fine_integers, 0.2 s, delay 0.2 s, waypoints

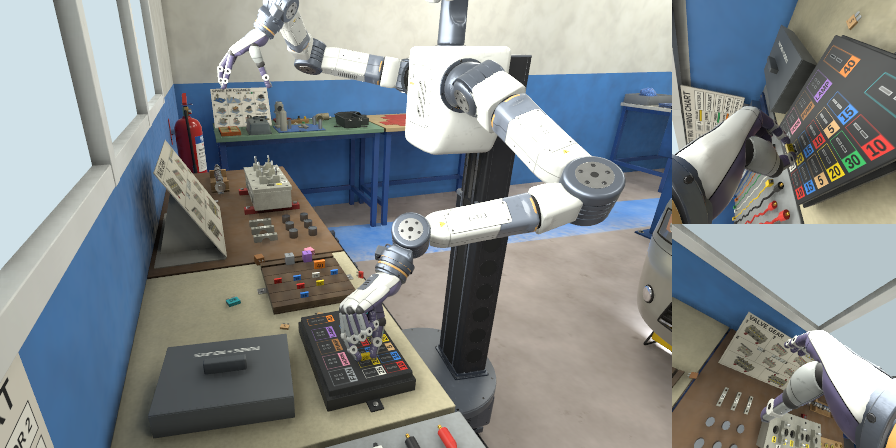R 595 -63 1261, 0 0 -100, 100 0 0, 96, tips 15 -12 123, 21 106 124, 4 106 125, -13 107 122, -28 104 102. L 421 572 862, 0 48 -88, -99 -11 -6, 5, tips 18 -33 124, 18 -61 126, 7 -45 63, -10 -43 56, -22 -42 51. Base. Camera 579 1133 1352, -17 -90 -39, -98 19 0
59531,-6333,126112,-22206,-22221,-8,9600,1497,-1202,12307,2110,10563,12425,396,10632,12533,-1253,10667,12163,-2812,10436,10223,42052,57167,86155,-20533,18051,4618,507,1767,-3297,12418,1792,-6088,12553,670,-4519,6303,-1026,-4263,5556,-2191,-4173,5092,0,0,0

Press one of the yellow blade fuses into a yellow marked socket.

59538,-6304,126110,-22207,-22220,-12,9600,1492,-1200,12307,2112,10562,12425,393,10631,12533,-1256,10666,12164,-2813,10435,10224,42016,57177,86054,-20548,18061,4625,0,2268,-7295,10318,2392,-2187,10253,671,-4522,6294,-1026,-4263,5656,-2115,-4076,5173,-8,91,7
